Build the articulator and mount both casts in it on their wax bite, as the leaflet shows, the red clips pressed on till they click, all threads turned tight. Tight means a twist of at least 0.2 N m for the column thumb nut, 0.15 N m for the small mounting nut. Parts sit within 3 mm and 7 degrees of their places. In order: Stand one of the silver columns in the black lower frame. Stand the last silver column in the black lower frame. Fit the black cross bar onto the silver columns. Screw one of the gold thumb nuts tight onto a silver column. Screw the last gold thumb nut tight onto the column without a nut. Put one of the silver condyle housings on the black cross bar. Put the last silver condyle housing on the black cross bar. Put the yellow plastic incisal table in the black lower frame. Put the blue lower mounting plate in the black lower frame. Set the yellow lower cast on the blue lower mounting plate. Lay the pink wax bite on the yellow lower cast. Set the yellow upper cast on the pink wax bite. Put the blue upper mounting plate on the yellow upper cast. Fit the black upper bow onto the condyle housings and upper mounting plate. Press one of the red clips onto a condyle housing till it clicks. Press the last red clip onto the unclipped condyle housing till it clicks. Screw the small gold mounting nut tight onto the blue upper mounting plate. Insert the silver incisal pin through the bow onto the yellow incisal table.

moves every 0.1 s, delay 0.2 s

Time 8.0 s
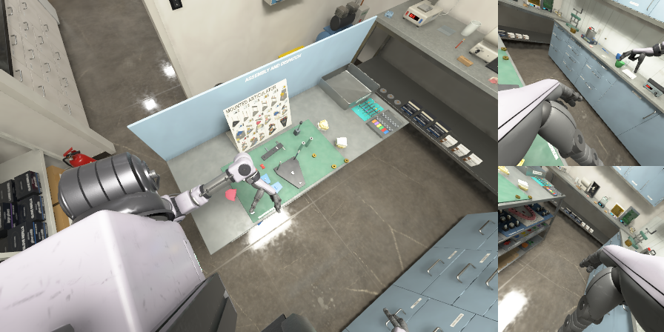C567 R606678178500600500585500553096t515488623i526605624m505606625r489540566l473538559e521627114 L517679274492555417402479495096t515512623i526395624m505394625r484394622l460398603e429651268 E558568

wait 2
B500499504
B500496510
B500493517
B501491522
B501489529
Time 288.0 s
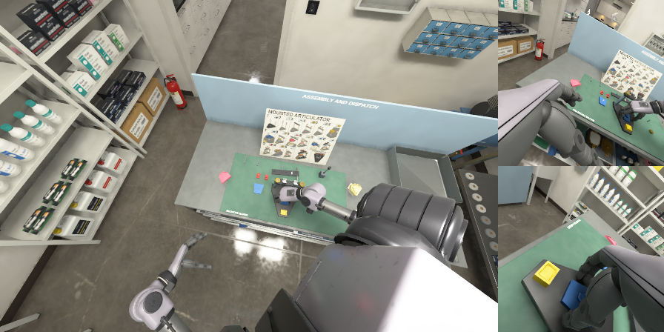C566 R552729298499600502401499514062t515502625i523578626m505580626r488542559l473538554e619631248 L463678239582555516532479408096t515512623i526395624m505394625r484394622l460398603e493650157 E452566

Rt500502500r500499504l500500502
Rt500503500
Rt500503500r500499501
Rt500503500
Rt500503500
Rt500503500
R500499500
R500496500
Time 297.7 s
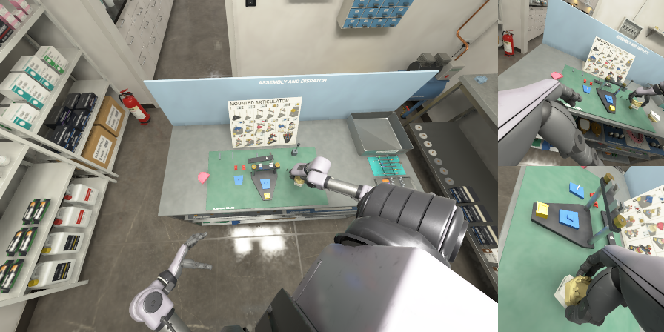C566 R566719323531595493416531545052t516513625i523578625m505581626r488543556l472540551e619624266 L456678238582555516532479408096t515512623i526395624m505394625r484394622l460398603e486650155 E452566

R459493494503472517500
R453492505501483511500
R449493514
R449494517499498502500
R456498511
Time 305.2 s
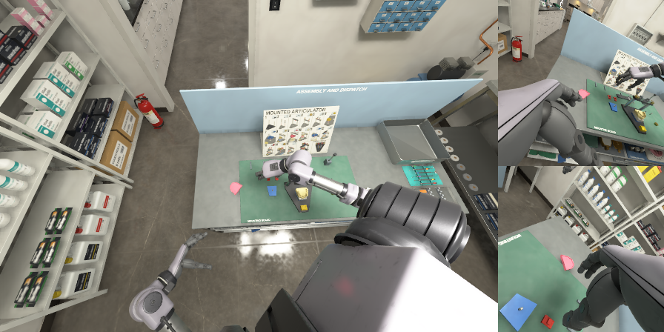C566 R524697322497598518401498489071t515504625i524589625m505589625r489540566l473538560e611634269 L457680240582555515531479407096t515512623i526395624m505394625r484394622l460398603e488652157 E452566

hold
hold
hold
R499496500t500499500i500501500m500502500
R496493500499498500500t500497500i500504500m500504500
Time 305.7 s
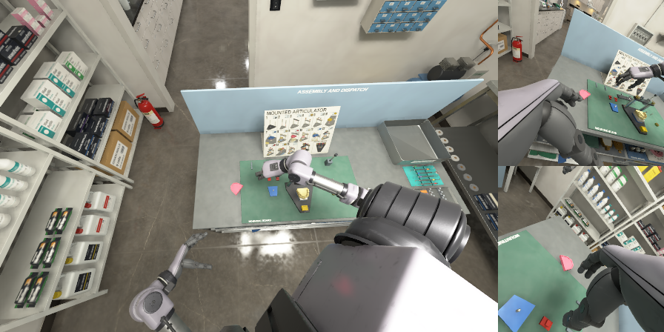C566 R525697322497598518401499489071t515504625i524589625m505589625r489540566l473538560e612634269 L459680240582555515531479407096t515512623i526395624m505394625r484394622l460398603e489652157 E452566

R487498499499496499500
R478506499498493499500
R468515497496488498500
R463521498495483496500t500499500
R458526498494479495500
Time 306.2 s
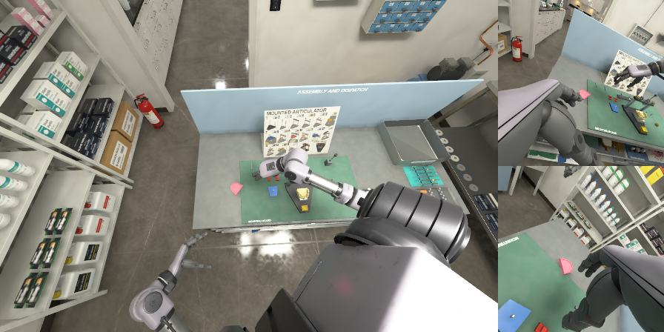C566 R521696322497599516401499486077t515501625i525593625m505593625r489540566l473538560e606638269 L459680240582555515532479407096t515512623i526395624m505394625r484394622l460398603e489652157 E452566

R457530497493476494500
R458530497493475494500
R457531497494474493500
R459531497495476493500
R462531497496479493500
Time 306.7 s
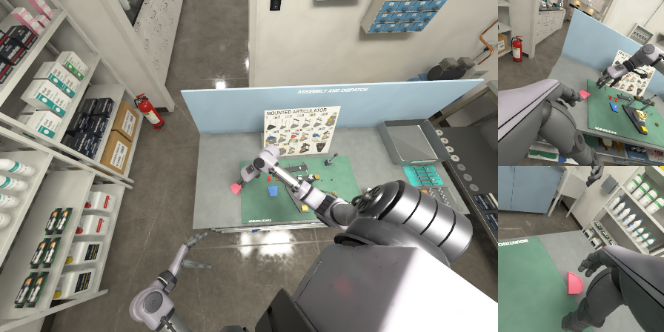C566 R502709320500600506412503453078t515500625i525593625m505593625r489540566l473538560e569651272 L459680240582555515532479407096t515512623i526395624m505394625r484394622l460398603e489652157 E452566

R470529497497484494500
R477525497499488496500
R487521498500493497500
R494516499500496498500
R499510499
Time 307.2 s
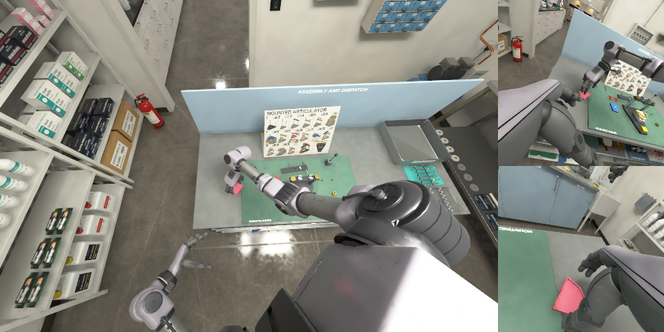C566 R482725316511599499438506422078t515500625i525593625m505593625r489540566l473538560e534644280 L459679236582555516532479408096t515512623i526395624m505394625r484394622l460398603e490651154 E452566

R500506500
hold
hold
R501500500
hold
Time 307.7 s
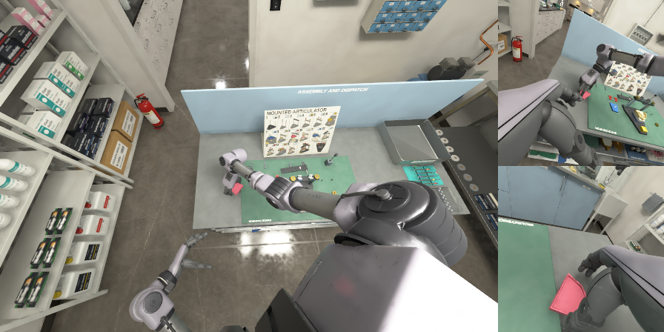C566 R480730315512599500441507420078t515500625i525593625m505593625r489540566l473538560e528640283 L459679236582555516532479408096t515512623i526395624m505394625r484394622l460398603e490651154 E452566

R501501500
R500505500
R500509500
R500510500
R500509500
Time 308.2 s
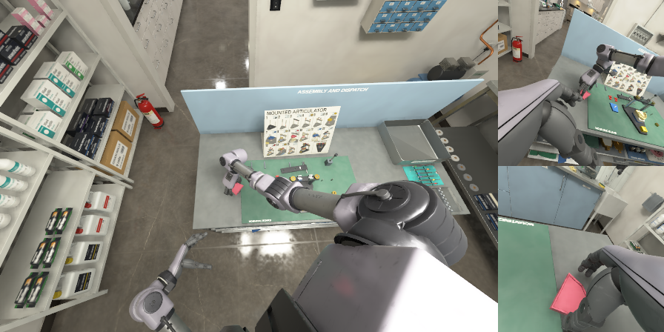C566 R481731315513599500441507420078t515500625i525593625m505593625r489540566l473538560e528640283 L459679236582555516532479408096t515512623i526395624m505394625r484394622l460398603e490651154 E452566

R500507500
R500505500
hold
R500501500
hold
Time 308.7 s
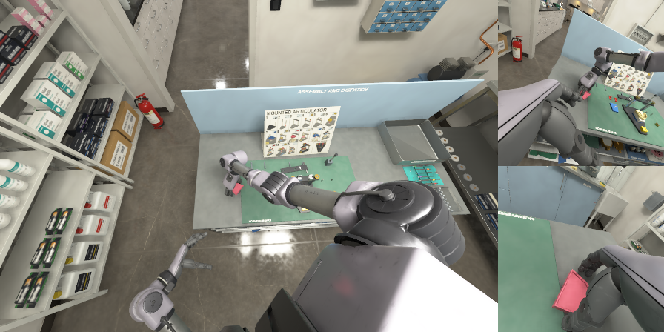C566 R481735315513599500441507420078t515500625i525593625m505593625r489540566l473538560e524637287 L459679236582555516532479408096t515512623i526395624m505394625r484394622l460398603e490651154 E452566

R500501500
R500501500500500500500
Rm500501501
hold
Rt500501500i500498500m500498501
Rt500504500i500495500m500495500
hold
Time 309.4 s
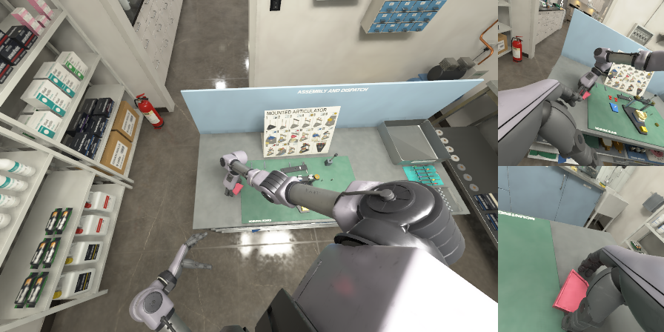C566 R481736318512599499440507420078t515500625i525593625m505593625r489540566l473538560e524637290 L459680240582555515531479407096t515512623i526395624m505394625r484394622l460398603e489652157 E452566

Rt500504500i500495500m500495500
Rt500504500i500495500m500495500
Rt500504500i500495500m500495500
Rt500504500i500495500m500495500
Rt500505500i500495500m500495500
Ri500495500m500495500
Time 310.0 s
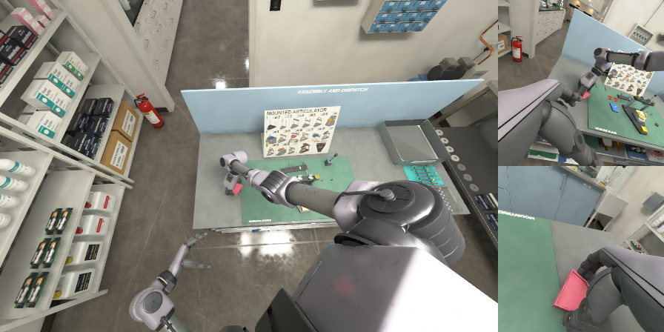C566 R481735315512599500441507420067t515504624i524585625m505586625r489540566l473538560e524636287 L459679236582555516532479408096t515512623i526395624m505394625r484394622l460398603e490651154 E452566

Rt500505500i500499500m500495500
Rt500501500m500495500
Ri500501500m500495500
Rt500504500i500498500m500499500
Rt501512500i500495500m500498499r500500498l500500499
Rt501519499i499492499m500495498r500500497l500500497
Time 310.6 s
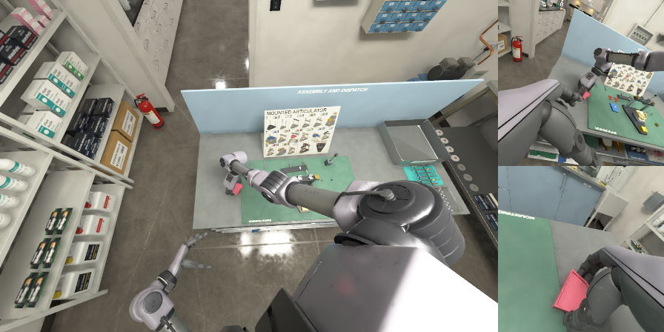C566 R481735315512599500441507420061t515504624i524582625m505578625r489540566l473538560e524636287 L459679236582555516532479408096t515512623i526395624m505394625r484394622l460398603e490651154 E452566

Rt501521499i499492499m500493498
Rt501521499i499491499m500492499r500500497
Rm500492499r500500497l500500498
Rl500500498
Rr500500497l500500498
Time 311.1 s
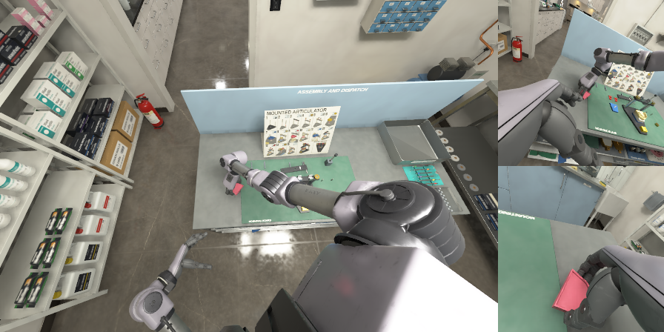C566 R481736318513599500440507420058t515506624i524580625m505578625r489540562l473538557e524637289 L459680240582555515531479407096t515512623i526395624m505394625r484394622l460398603e489652157 E452566

Rm500492498l500500498
R500500499r500501497l500501498
R500494499500501501500
R500487500500504501500i499491499r500501498l500501498
R502477500500510500500
R503469501499516500500
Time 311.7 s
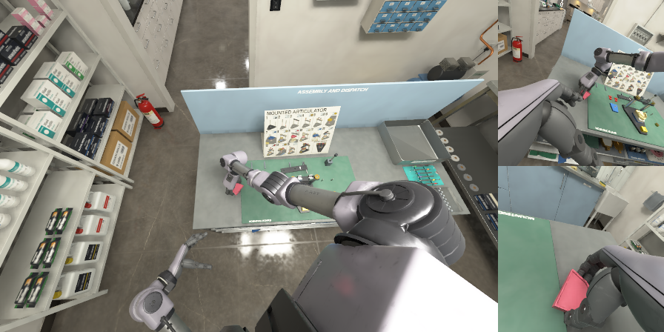C566 R481735315512599500441507420058t514506624i524580625m505578625r488541558l473538553e525638286 L459679236582555516532479408096t515512623i526395624m505394625r484394622l460398603e490651154 E452566

R506460500499523501500r500501499l500501499
R510454500500529501500
R516451498500535501500
R522449498500542501500
R529452497500546502500
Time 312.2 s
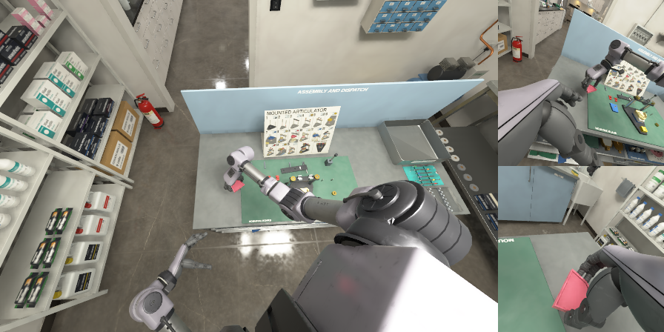C566 R482719315511599497422506438058t514507624i524580625m505578625r488542556l472540551e544648273 L459678236582555516532479408096t515512623i526395624m505394625r484394622l460398603e490651154 E452566

R534459496501547502500
R539467495501548501500
R542473495501548501500
R544479496501548501500
R546483495502549500500
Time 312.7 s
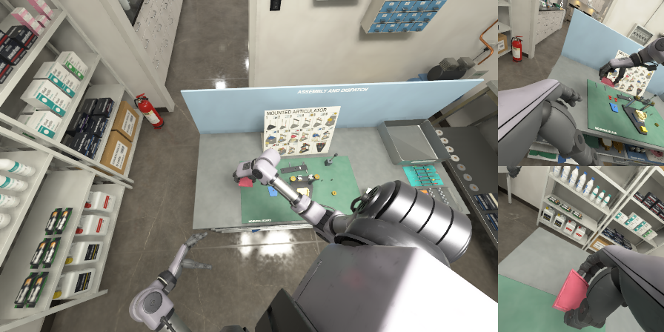C566 R498695316503600492402505520058t514507624i524580625m505578625r488542556l472540551e573652256 L459680240582555515531479407096t515512623i526395624m505394625r484394622l460398603e488652157 E452566

R547489495502550499500
R547493494502549499500
R547496495502548499500
R547498495502549498500
R547501495502548498500
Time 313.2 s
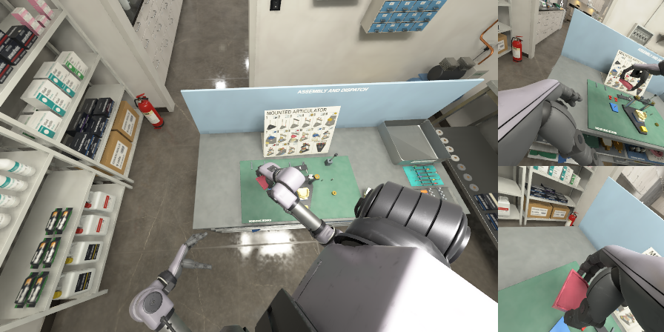C566 R521686311496600494451503587058t514507624i524580625m505578625r488542556l472540551e586645230 L459679236582555516532479408096t515512623i526395624m505394625r484394622l460398603e490651154 E452566

R548504494502548498500
R549506495501548497500
R551509495500550497500
R552513495500549497500
R553518494500548497500
